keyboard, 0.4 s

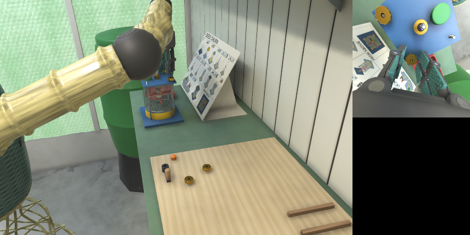R -66 362 1114, 0 100 0, -84 0 55, 32. Base. Camera 555, -3 47 88, 100 6 0

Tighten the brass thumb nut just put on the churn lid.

> f1 q5 x15
